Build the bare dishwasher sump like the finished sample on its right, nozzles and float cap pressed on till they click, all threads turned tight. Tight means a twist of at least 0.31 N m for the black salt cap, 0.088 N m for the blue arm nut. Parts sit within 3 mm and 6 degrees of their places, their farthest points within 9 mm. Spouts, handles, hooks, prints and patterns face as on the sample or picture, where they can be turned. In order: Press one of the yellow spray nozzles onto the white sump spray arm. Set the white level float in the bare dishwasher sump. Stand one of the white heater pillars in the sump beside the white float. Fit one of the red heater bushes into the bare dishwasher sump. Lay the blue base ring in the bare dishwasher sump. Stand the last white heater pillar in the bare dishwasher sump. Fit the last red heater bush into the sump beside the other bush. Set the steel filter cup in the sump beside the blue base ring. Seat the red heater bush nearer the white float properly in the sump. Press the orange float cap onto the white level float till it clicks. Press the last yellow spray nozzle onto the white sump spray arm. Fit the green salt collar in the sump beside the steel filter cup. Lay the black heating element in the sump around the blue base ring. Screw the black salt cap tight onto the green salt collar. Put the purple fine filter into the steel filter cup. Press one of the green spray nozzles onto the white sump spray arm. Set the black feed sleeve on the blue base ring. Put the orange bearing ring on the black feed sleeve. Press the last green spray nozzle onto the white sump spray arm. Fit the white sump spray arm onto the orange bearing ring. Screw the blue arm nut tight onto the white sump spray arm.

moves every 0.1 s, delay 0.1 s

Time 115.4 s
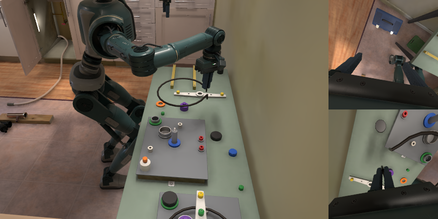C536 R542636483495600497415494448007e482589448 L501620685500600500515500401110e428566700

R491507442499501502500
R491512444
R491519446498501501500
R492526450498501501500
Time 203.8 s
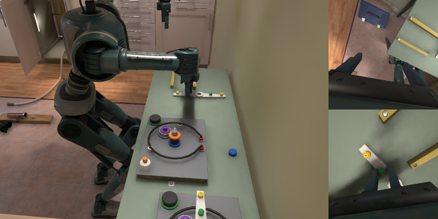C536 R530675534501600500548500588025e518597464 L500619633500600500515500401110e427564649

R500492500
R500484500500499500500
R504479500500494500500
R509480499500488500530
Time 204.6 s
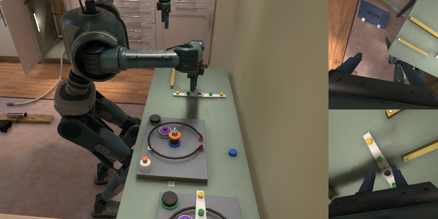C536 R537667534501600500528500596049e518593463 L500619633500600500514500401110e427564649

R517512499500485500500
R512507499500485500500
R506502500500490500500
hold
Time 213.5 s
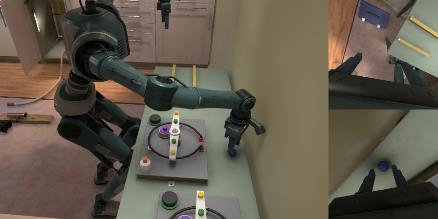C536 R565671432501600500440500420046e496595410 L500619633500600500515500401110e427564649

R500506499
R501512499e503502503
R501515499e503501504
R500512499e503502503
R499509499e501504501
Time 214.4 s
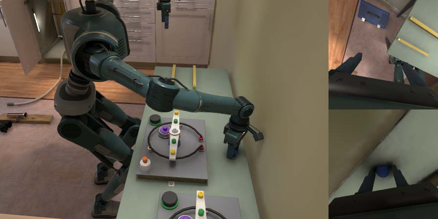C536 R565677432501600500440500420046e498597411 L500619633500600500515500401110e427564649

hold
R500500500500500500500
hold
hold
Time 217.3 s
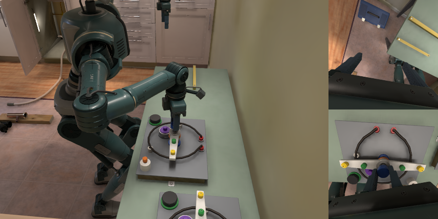C536 R508648437501600501519500402030e453594387 L500619633500600500514500401110e427564649

R500508499
R500505500
hold
hold
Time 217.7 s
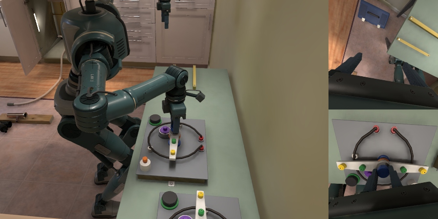C536 R508651437501600501519500402030e452594387 L499619633500600500514500401110e427564649

R500503500500522500500
R500503500500544500500
R500503500500554500500
R500503500500555500500
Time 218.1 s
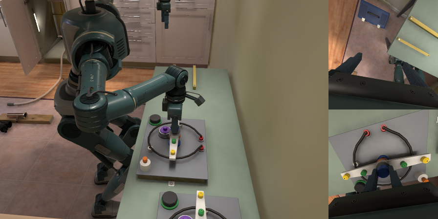C536 R508651437501600500481501402030e453594387 L499619633500600500514500401110e427564649

R500503500500555500500
R500503500500555500500
R500503500500555500500
R500503500500555500500
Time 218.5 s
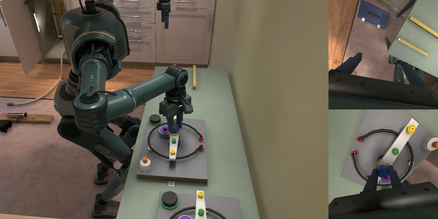C536 R508651437501600500417501444030e452594387 L499619633500600500515500401110e427564649

R500503500500555500500
R500503500500555500500
R500503500500555500500
R500503500500555500500e501503500
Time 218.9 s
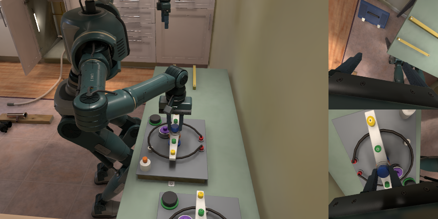C536 R508651437501600500402501518030e453594387 L499619633500600500515500401110e427564649

R500503500500555500500
R500503500500555500500
R500503500500555500500
R500503500500555500500
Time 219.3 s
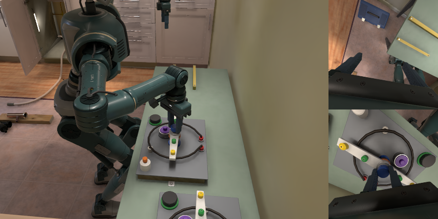C536 R508651437501600500443501582030e453595387 L499619633500600500514500401110e427565648

R500503500500555500500
R500503500500555500500
R500503500500555500500
R500503500500555500500
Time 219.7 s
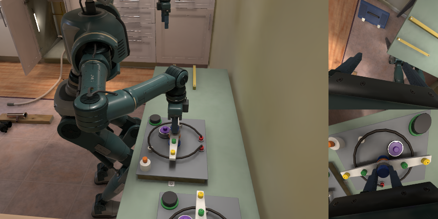C536 R508651437501600500516500599030e453594387 L499619633500600500514500401110e427565648

R500503500500556500500
R500503500500556500500
R500503500500555500500
R500503500500555500500
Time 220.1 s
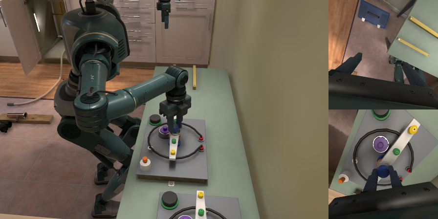C536 R508651437501600500581499558030e453594387 L499619633500600500514500401110e427565648

R500503500500555500500
R500503500500555500500
R500503500500555500500
R500503500500552500500
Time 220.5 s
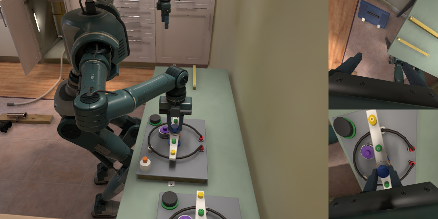C536 R508651437501600500599499485030e453594387 L499619633500600500514500401110e427565648

R500503500500534500500
hold
hold
hold
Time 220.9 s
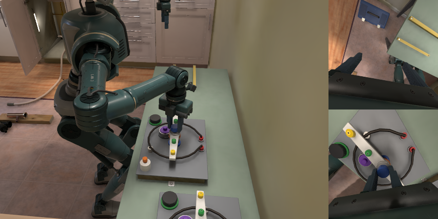C536 R508651437501600500585499448030e453594387 L499619633500600500514500401110e427565648

R500501500500500500510
R500500500500497500500
R500499500500477500500
R500499500500456500500
R500500500500445500500
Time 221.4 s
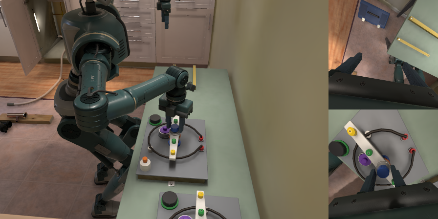C536 R508651437501600500591499459040e453594387 L500619633500600500515500401110e427565648

R500500500500442500500
R500500500500442500500
R500500500500442500500
R500500500500442500500
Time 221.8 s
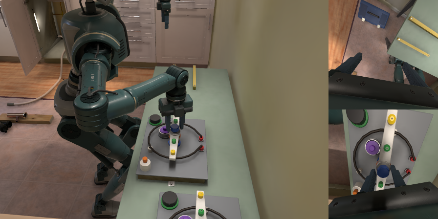C536 R508651437500600500593500537040e453594387 L500619633500600500515500401110e427565648

R500500500500442500500
R500500500500442500500
R500500500500442500500
R500500500500442500500
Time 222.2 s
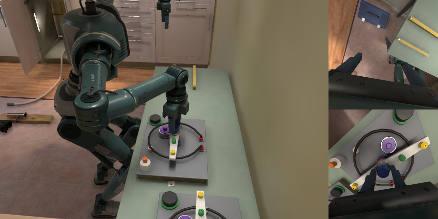C536 R508651437501600500535500594040e453594387 L500619633500600500514500401110e427565648

R500500500500442500500
R500500500501441500500
R500500500500442500500
R500500500500442500500
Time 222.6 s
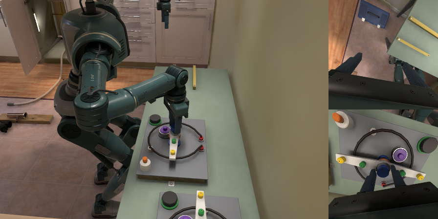C536 R508651437501600500454501589040e453593387 L500619633500600500514500401110e427565648

R500500500500442500500
R500500500500442500500
R500500500500442500500
R500500500500442501500
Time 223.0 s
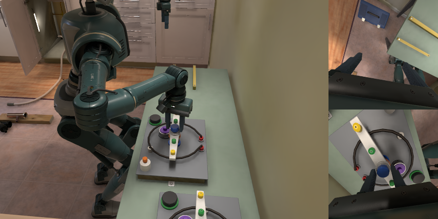C536 R508651437501600500403501526040e453593387 L500619633500600500515500401110e427565648

R500500500500442501500
R500501500500442500500
R500501500500441500500
R500500500500441500500
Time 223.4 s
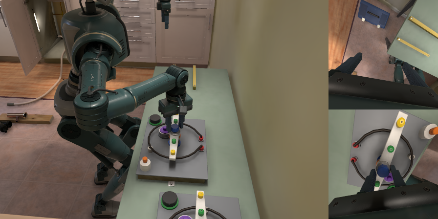C536 R508651437501600500416501446040e453593387 L500619633500600500515500401110e427565648

R500500500500442500500
R500500500500442500500e500504500 Le500499500
R500500500500442500500
R501499500500440500500
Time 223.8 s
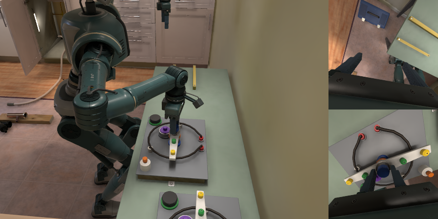C536 R508651437501600500482500402040e453593387 L499619633500600500515500401110e427565648

R500500500500444501500
R500500500500465501500
R500500500500486500500
hold
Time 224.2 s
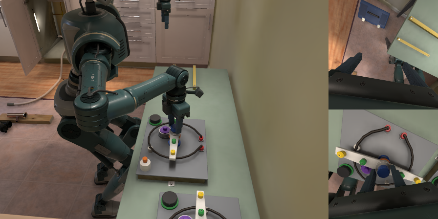C536 R508651437500600500552500414040e453594387 L500619633500600500515500401110e426565648

R500500500500500500484
hold
hold
hold
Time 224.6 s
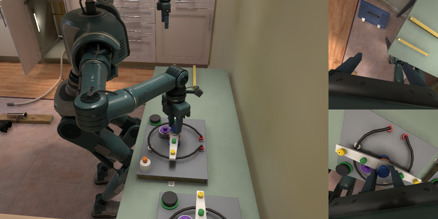C536 R508651437501600500554500416031e453594387 L500619633500600500515500401110e426565648

R500500500500504500500
R500500500500523500500
R500500500500545500500
R500500500500556500500
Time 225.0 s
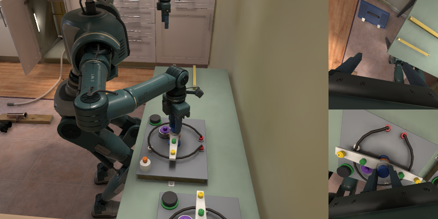C536 R508651437501600500543500410029e453594387 L500619633500600500515500401110e426565648

R500500500499558500500
R500500500499558500500
R500500500500558500500
R500500500499558500500
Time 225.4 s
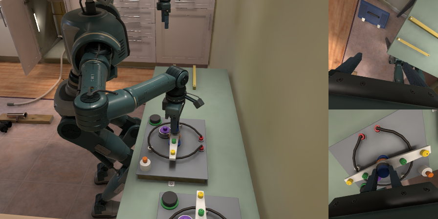C536 R509651437501600500463500407029e453594387 L500619633500600500514500401110e426565648

R500500500499558500500
R500500501500558500500
R500500501500558500500
R500500501500558500500
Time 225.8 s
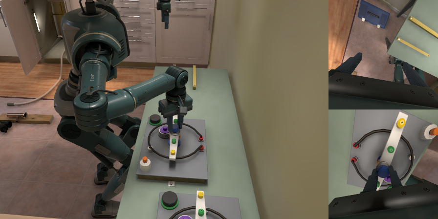C536 R508651437501600500407501464029e453593387 L500619633500600500514500401110e426565648

R500500501500558500500
R500500501500558500500
R500500501500558500500
R500500501500558500500
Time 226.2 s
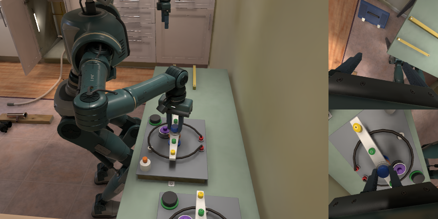C536 R508651437501600500411501545029e453593387 L500619633500600500514500401110e426565648

R500500501500558500500
R500500501500558500500
R500500500500558500500
R501500500500558500500
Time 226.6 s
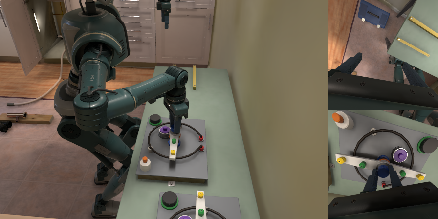C536 R508651437501600500473501596029e453593387 L500619633500600500515500401110e426565648

R501500500500558500500
R501500500500558500500
R500500500500559500500e501504500 Le500499500
R500500500499559500500
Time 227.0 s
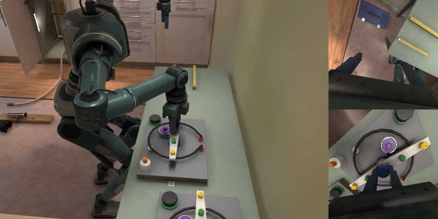C536 R508651437501600500553499585029e453593387 L499619633500600500515500401110e426565648

R500500500499560500500
R500500500500559500500
R500500500500558500500
R500500500500558500500
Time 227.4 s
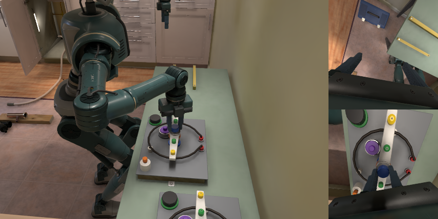C536 R508651437501600500598499517029e453594387 L500619633500600500515500401110e426564648

R500500500500554500500
R500500500500535500500
R500500500500514500500
hold
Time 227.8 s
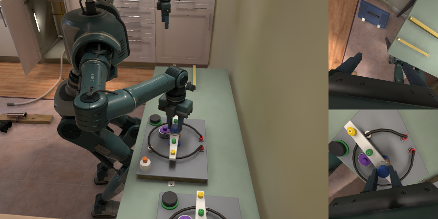C536 R508651437501600500586499449029e453594387 L500619633500600500515500401110e426564648

hold
R500500500500500500510
hold
hold
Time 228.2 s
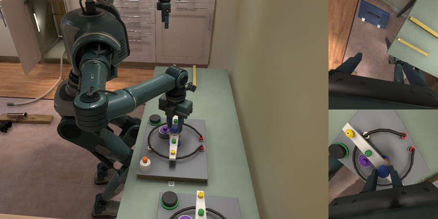C536 R508651437501600500585499447036e453594387 L500619633500600500515500401110e426564648

hold
R500500500500496500500
R500500500500477501500
R500500500500456501500
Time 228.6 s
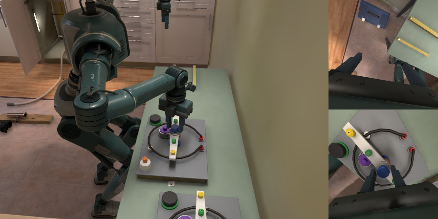C536 R508651437501600500588499452039e453594387 L500619633500600500515500401110e426564648

R500500500500444500500
R500500500500442500500
R500500500500442500500
R500500500500442500500
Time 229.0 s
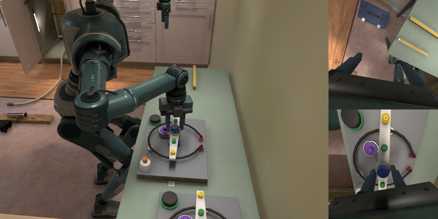C536 R508651437501600500596500528039e453593387 L499619633500600500515500401110e426564648

R500500500500442500500
R500500500500442500500
R500500500500442500500
R500500500500442500500
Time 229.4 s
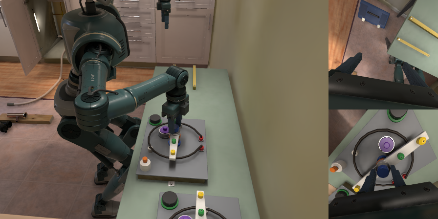C536 R508651437501600499544500590039e453593387 L500619633500600500515500401110e426564648

R500500500500441500500
R500500500500441500500
R500500500500442500500
R500500500500442500500
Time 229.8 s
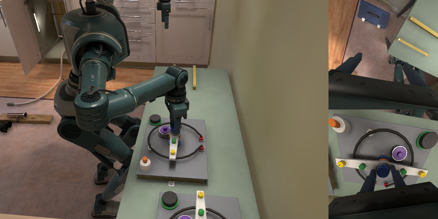C536 R508651437501600499463501593039e453593387 L500619633500600500515500401110e426564648

R500500500500442501500
R500500500500442501500
R500500500501442500500
R500500500501442500500e498503500 Le500500501
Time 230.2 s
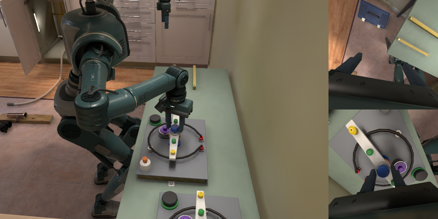C536 R509651437501600499406501535039e453593387 L500619633500600500515500401110e426564648

R500500500500442500500
R501499500500438500500
R499500500500439501500
R499500500500442500500
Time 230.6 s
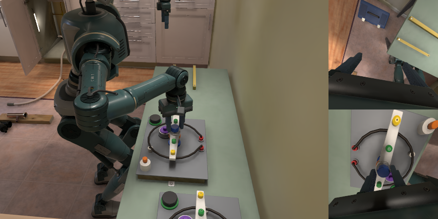C536 R508651437501600500411501454039e453594387 L500619633500600500515500401110e426564648

R500500500500442500500
R500500500500442500500
R501500500500442500500
R500500500500442500500
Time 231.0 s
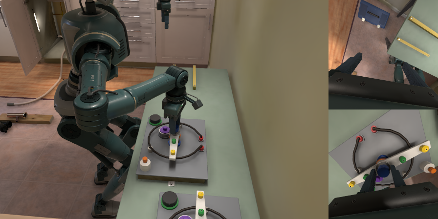C536 R508651437501600500474500403039e453594387 L500619633500600500515500401110e426564648

R500500500500441500500
R500500500500445500500
R500500500500465500500
R500500500500486500500
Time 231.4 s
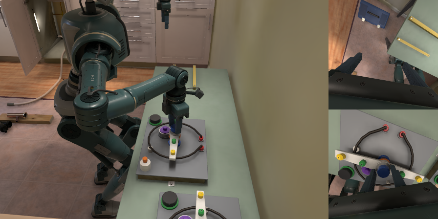C536 R508651437501600500550500413039e453593387 L500619633500600500515500401110e426564648

hold
R500500500500500500485
hold
hold
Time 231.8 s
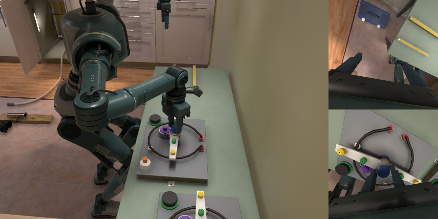C536 R508651437501600500555499416033e453593387 L500619633500600500515500401110e426564648

hold
R500500500500504500500
R500500500500523500494
R500500500500545500500
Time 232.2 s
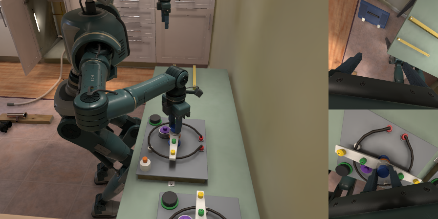C536 R509651437501600500550499413029e453593387 L500619633500600500515500401110e426564648

R500501500500556500500
R500501500500558500500
R500501500500558500500
R500501500500558500500
